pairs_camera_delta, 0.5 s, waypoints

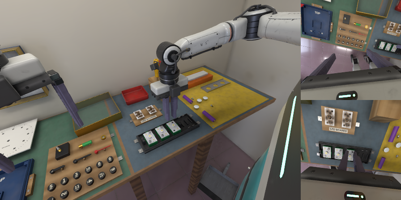R 84 66 569, 11 81 58, 89 -33 30, 20. L -222 86 294, 8 78 62, 66 -51 55, 128. Base. Camera 474, -9 -78 -62

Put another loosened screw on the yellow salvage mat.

R: position x=-43 y=+15 z=-14 rotation rx=+2.9 ry=-1.3 rz=+1.2 | L: position x=+0 y=+0 z=+0 rotation rx=+0.0 ry=+0.0 rz=+0.0
